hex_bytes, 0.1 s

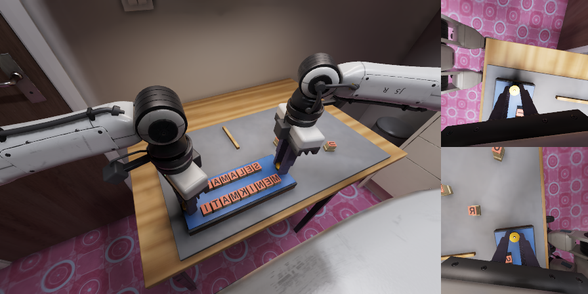R 170 401 303, 0 100 0, 15 0 -99, 25. L -79 401 189, 0 100 0, -67 0 74, 27. Base. Head -25 47. Camera 460, 0 73 68, 100 0 0

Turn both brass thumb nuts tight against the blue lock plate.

800800800800800800AF9800800800800800800AC0800800800800800
